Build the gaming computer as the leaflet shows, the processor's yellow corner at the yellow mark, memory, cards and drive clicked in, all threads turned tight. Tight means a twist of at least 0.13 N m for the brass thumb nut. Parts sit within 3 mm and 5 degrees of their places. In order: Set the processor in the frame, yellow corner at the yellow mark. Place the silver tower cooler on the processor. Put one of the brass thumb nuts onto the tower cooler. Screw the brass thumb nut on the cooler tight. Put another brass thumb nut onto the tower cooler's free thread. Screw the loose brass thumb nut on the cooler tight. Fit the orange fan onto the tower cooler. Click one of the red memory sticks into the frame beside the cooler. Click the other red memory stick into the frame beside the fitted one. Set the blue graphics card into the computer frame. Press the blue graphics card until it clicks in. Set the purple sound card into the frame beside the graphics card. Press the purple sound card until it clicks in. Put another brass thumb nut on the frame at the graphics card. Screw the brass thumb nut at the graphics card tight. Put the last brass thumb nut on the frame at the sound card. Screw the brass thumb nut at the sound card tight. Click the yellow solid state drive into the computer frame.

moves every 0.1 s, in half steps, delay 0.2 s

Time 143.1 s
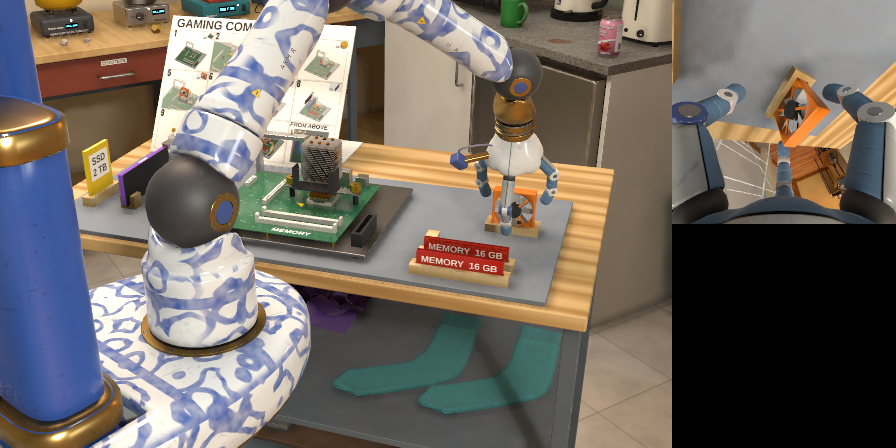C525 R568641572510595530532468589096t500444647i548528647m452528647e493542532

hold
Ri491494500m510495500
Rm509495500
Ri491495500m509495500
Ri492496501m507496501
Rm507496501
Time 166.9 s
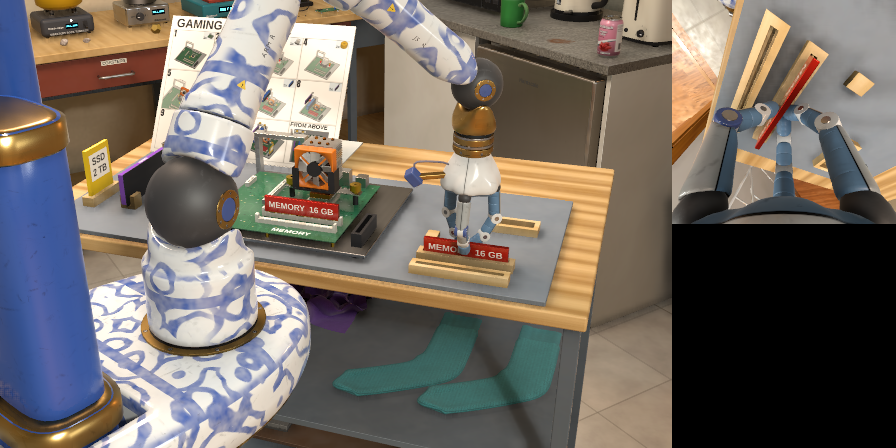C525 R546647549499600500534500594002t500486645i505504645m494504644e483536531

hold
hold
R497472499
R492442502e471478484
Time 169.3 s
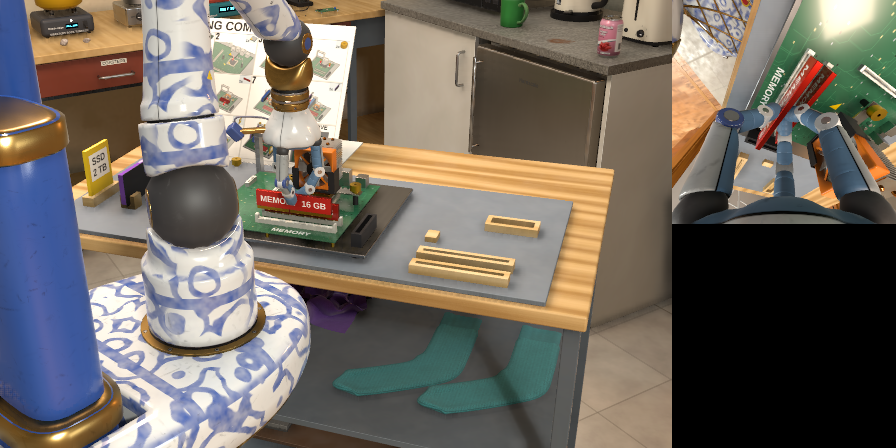C525 R478636572500600500534500594001t500488645i504504645m494504644e450522516

hold
hold
R500504500497498495500
R499508503494498489500
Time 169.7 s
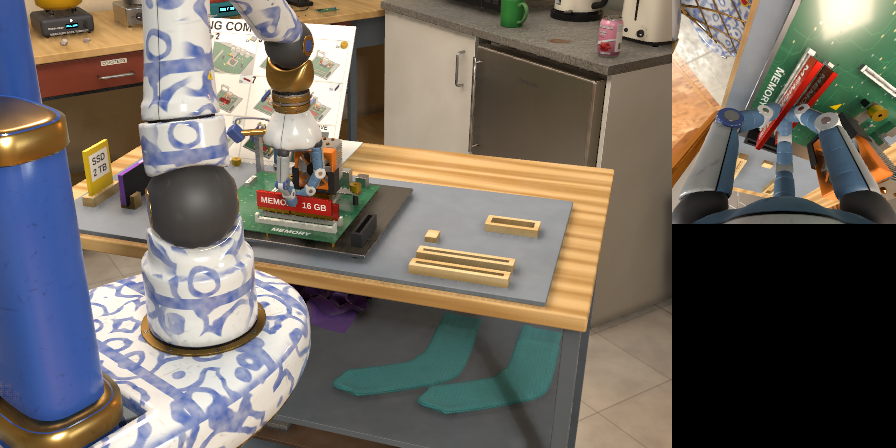C525 R478636572500600500534500594001t500488645i504504645m494504644e450522516

R496510505
R495510503
hold
hold
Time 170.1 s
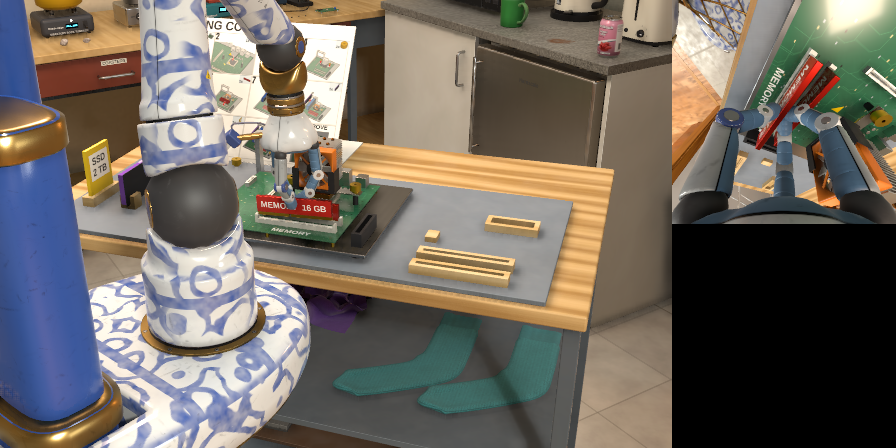C525 R478638572504600498533501594001t500488645i504504645m494504644e448523517

hold
R498494501
R498488501
R500488500
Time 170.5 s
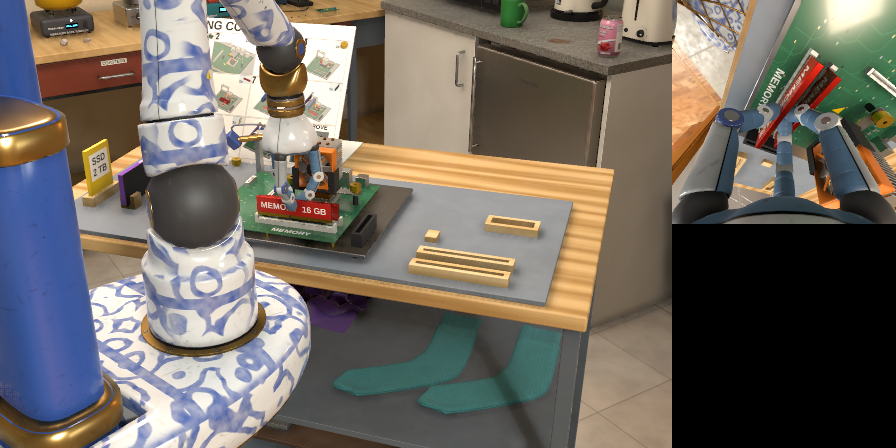C525 R478638572504600498533501594001t500488645i504504645m494504644e448523518

hold
hold
hold
R502502499501498497500
R504506498
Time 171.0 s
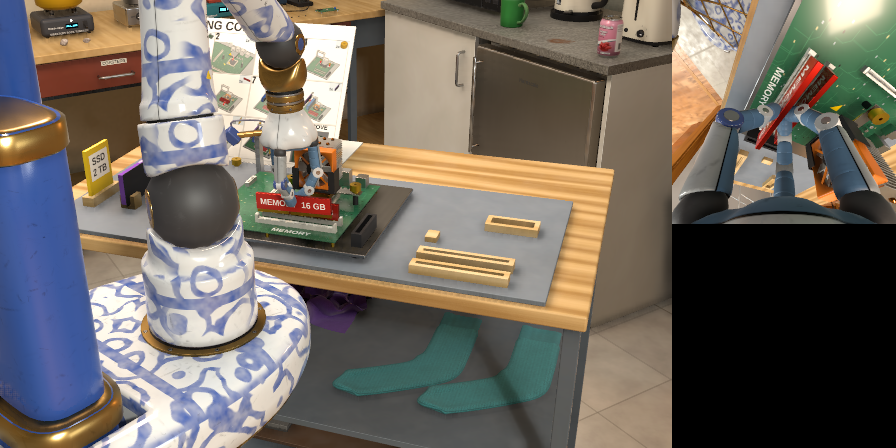C525 R478637572504600498533501594001t500488645i504504645m494504644e448522517

R502508499
R498508501
hold
hold
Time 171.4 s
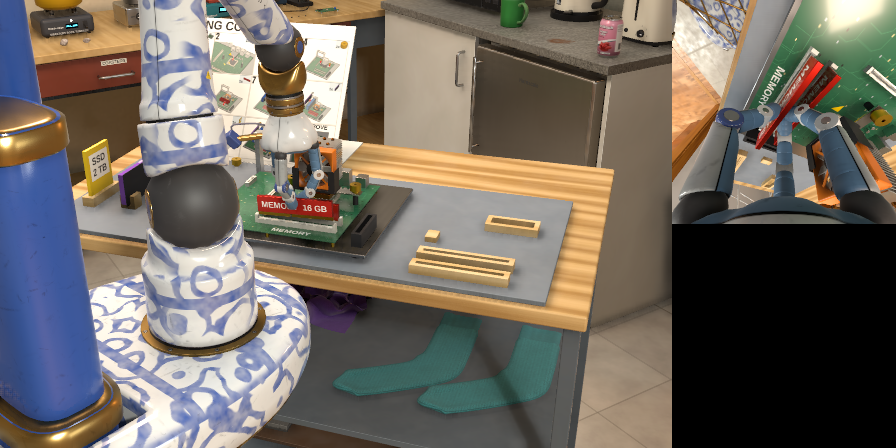C525 R478638572505600498532500595001t500488645i504504645m494504644e448523517

R500500500
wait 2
R502504499502500504500
R504506498504500507500
R504508498504500507500
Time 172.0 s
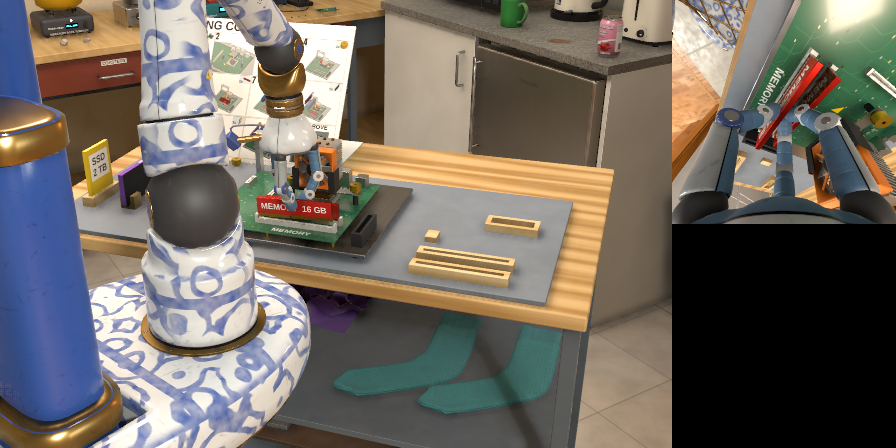C525 R478639572505600499532500595001t500488645i504504645m494504644e448523518

R502510499503500505500
R502512499
R502514499m534479464
R500514500
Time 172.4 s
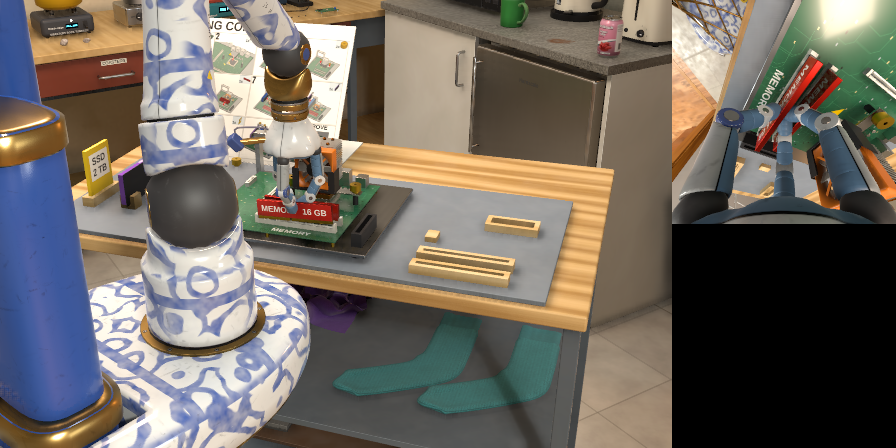C525 R478640572501600501532499595001t500488644i504505645m494505644e449523518

R500516500
R500520500
R501500502
R500496500
